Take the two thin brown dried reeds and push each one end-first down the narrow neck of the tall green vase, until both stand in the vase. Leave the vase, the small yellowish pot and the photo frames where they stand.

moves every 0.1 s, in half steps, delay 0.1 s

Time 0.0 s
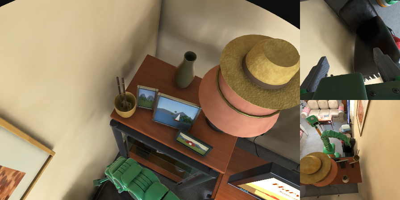C567 R476802278485599493555502416094e535716241

hold
R502486508505496501500
R507468519514488504500
R512446532522478506500
R516428544528470509494
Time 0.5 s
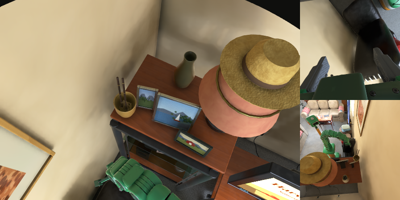C567 R478795283483599501562512422094e539713239

R518420550534466510500
R519416552536464509493
R519414552537464508500
R520412553539466507493
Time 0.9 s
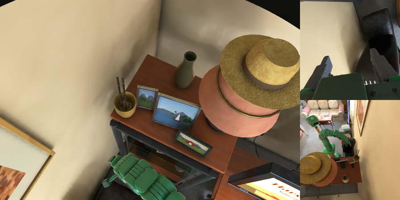C567 R482776294473594521578534448081e550708234

R519412556541466504500
R519412556543466502494
R520412558544468500500
R520412558547470498493
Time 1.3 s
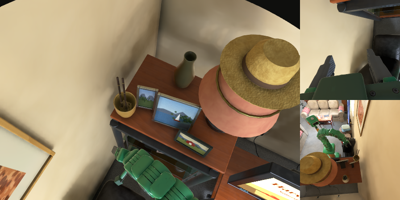C567 R487757306464583541587546483068e559705231

R518414559548470495500
R519420561547472493494
R518426566549474492500
R516434572551474491493
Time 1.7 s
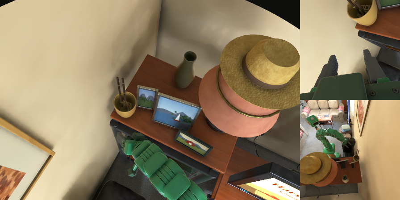C567 R491738320456567560589541519055e566705231

R513442578549476490500
R512450583550480487500
R508456585550482487500
R506462585550484487500
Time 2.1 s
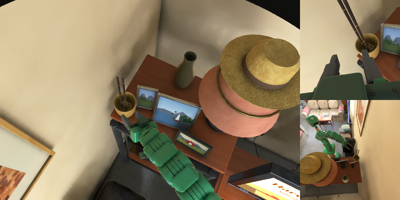C567 R495726338451547573587520546048e570708238

R506470573544488488500
R505478555532492491500
R503486533520494495500
hold
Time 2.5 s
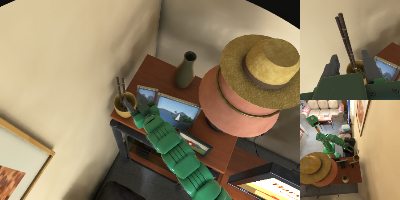C567 R496721350448532579584500555048e571711244

hold
hold
R485506518505498504495
R472510535511494507500
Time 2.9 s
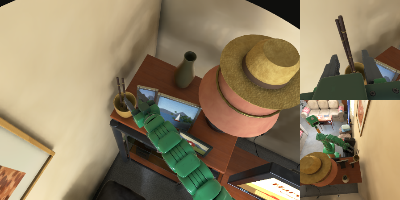C567 R495721352447529580583500555044e571712246

R465516544512494509495
R464514545510494508500
R468512537505496504495
R480506526
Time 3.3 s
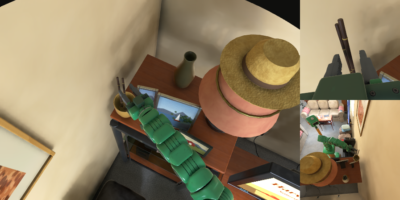C567 R487724361443522579581500559034e567718255

R491502512503500501495
hold
hold
R501500502500502500495
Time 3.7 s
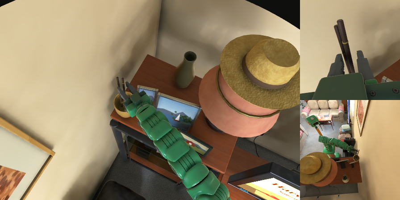C567 R486724363443520579581500559029e566719257

hold
R500500500498500501495
hold
R500500500500500500495
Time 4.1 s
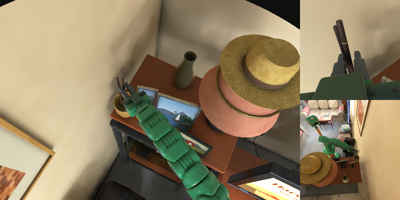C567 R486724363443521579581500558019e565718256

hold
R500500500500500500495
hold
R500500500500500500497
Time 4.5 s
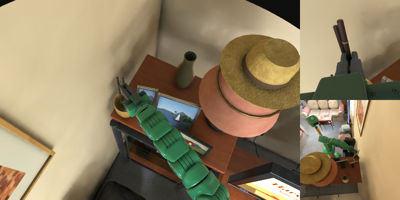C567 R486724363443521580581500558009e565718256

hold
hold
hold
R500478500
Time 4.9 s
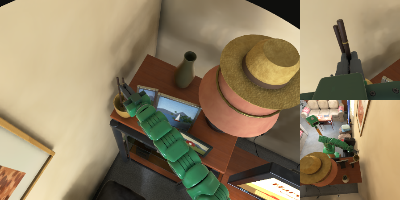C567 R486724363443521580581500558008e565718256

R500454500
R500438500
R498436497
R500428496503504501500
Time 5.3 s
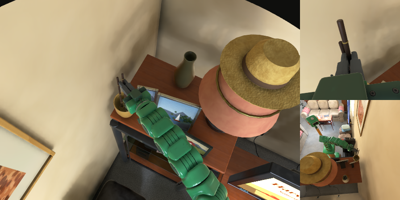C567 R486712363443521579581500558008e563716257

R498426492504508500500
R500412488507512500500
R502406483507516500500
R504396479510520501500
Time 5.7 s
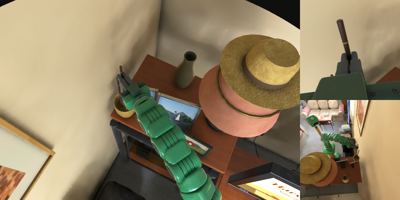C567 R487694360450518585586498551008e554710252

R508396482513522502500
R522402490514526501500
R532410495514530501500
R549424504514532501500
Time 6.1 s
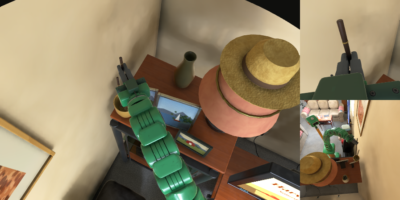C567 R491672357467509594594494534008e541705246

R556448516516532500500
R569468527516534500500
R578484533514534501500
R582494538514534501500
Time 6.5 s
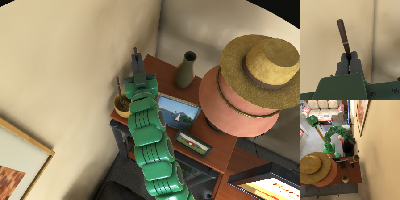C567 R505664361491499600599492509008e537705247

R587502542514534501500
R588508548513530499500
R592510555513528499500
R591506553512526500500
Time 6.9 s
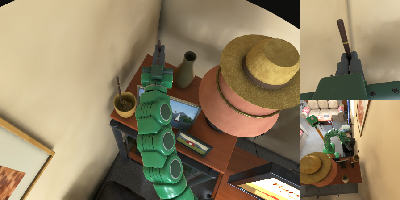C567 R522665370512490599599492487008e537707250

R590508554509522499500
R583510551507516500500
R571512546507512500500
R556508537504508500500
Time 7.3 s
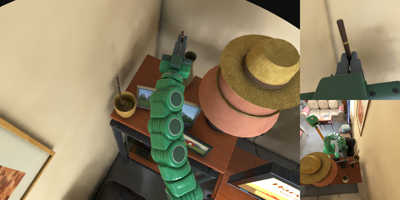C567 R543667383527482595595493471008e541712263

R540506525
R520502511
R506500503
hold
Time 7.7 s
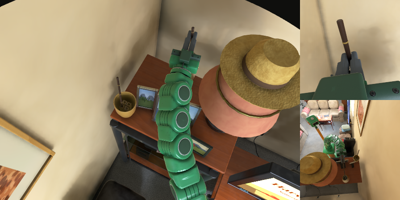C567 R548668386529482594595493470008e544713266

hold
R505510509497500502500
R510522517493500504500
R513532522490500503500
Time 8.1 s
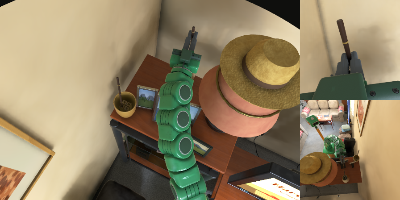C567 R550670388529485594595494470008e544714267

R512536525490500503500
R513542527489502504500
R515548530488502507500
R515550533488500507500
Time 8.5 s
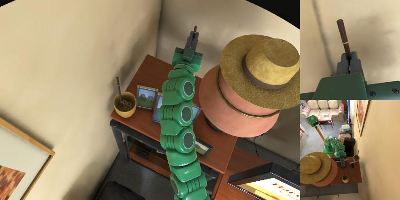C567 R553680394530494595595495470008e545716272

R515550533489500504500
R517550529489500504500
R515548526488500507500
R510542522488500507500
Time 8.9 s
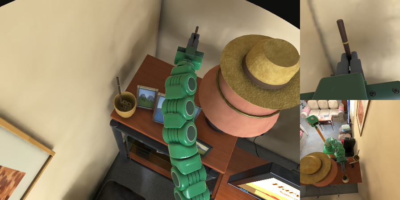C567 R556691401530504595595497470008e546720278

R507538517491500505500
R506526510495500503500
hold
hold
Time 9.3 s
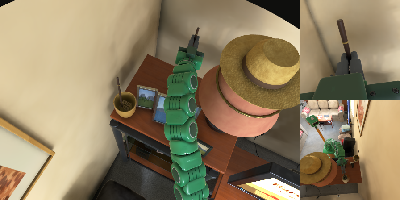C567 R558696403529508595596498471008e547722280

hold
R503508505497500499500
R506516510496500500500
R505518513497500502500
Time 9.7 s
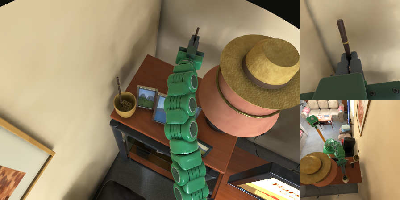C567 R558698404529510595596498471008e547722281

R505518513497500502500
R507520512495500503500
R507524512495500503500
R508530514495500503500
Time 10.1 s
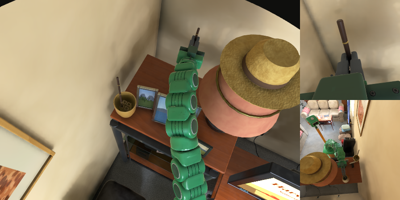C567 R560703407529514595596498471008e547725284

R510536517493502504500
R512540521493502504500
R509544520493500504500
R508548514
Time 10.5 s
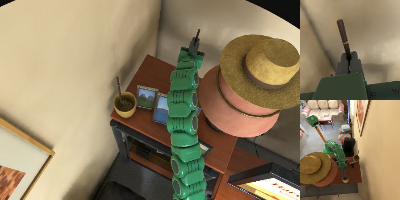C567 R562712412529520594595500470008e548728288

R505548509496500500500
R502542503
R501538502
R503528501
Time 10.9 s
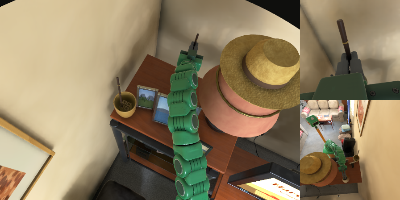C567 R563722413529522593595500470008e551728287

R500524500
R498518501
R500514500
R501516502498500501500
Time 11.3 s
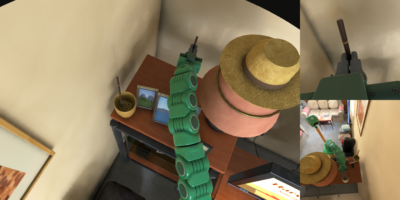C567 R562724413529521593596500470008e552728285

hold
hold
hold
R502508503
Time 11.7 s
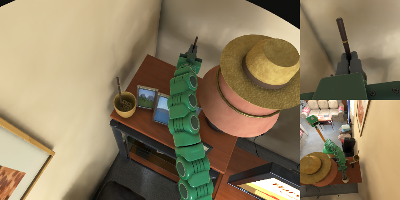C567 R562725413529521594596500471008e552728285

R502502503
R501500502
R500496500
hold
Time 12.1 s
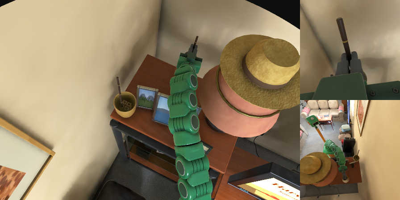C567 R563725413529522593596500470008e552728286

hold
hold
R500500500
R500502500
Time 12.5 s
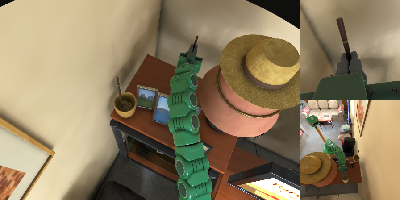C567 R563725413529522593596500470008e552728286

R500502500
hold
hold
hold
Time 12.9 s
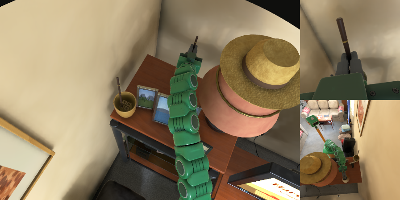C567 R563725413529522593596500470008e552728286

hold
R500496500
R500488500
R500484500
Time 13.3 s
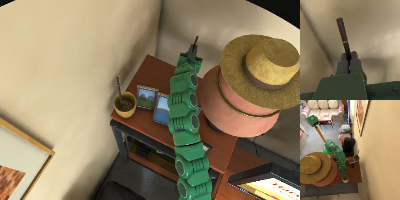C567 R563724413529522593595500470008e552728286

R500484500
R500494500
R499506498
R500514500
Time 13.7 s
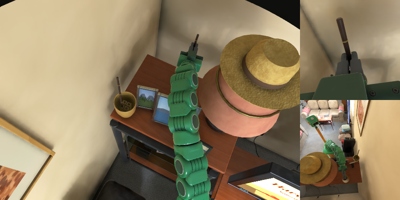C567 R563722413529522593595500470008e551728287

R500516500
R500514500
R500510500
R500512500
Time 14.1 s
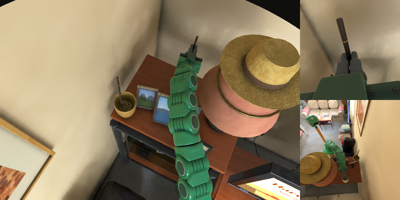C567 R563725413529522593596500470008e552728286

R501516502
R502518503
R502518503
R501518502
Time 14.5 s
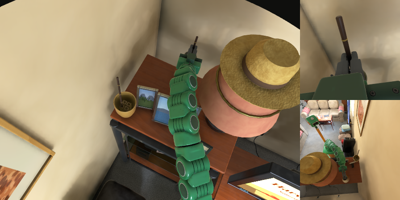C567 R562726413529521594596500471008e553728285

hold
hold
hold
R501508502
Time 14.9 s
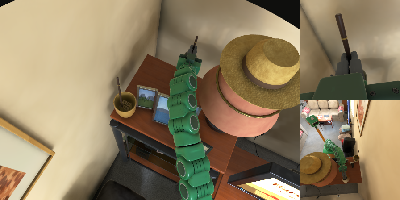C567 R562726413529521594596500471008e553728285

R501502502
R501498502
R500494500
hold
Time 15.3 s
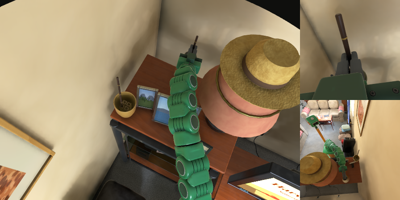C567 R563726413529522593596500470008e552728286

hold
hold
R502502499
R502504499500500500505
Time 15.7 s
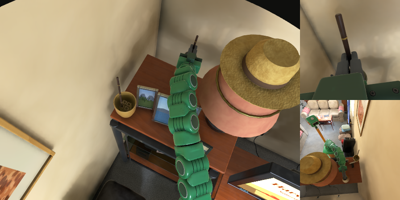C567 R563726413529522593596500470008e552728286

R500502500
hold
hold
R500500500500500500487
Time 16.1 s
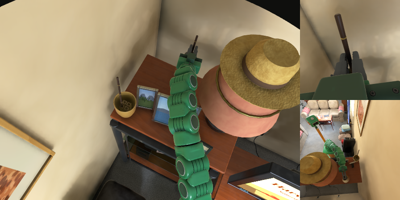C567 R563726413529522593596500470013e552728286

hold
hold
hold
hold
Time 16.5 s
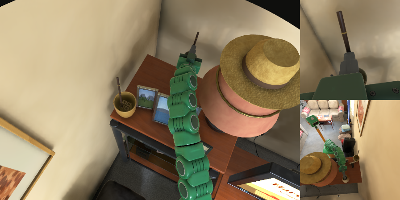C567 R563726413529522593596500470000e552728286

R500504500
R500508500
R500510500
R503510501
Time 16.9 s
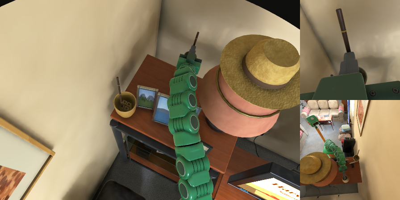C567 R562727413529522593596500470000e553728286

R503508501
R500506500
hold
R500500500
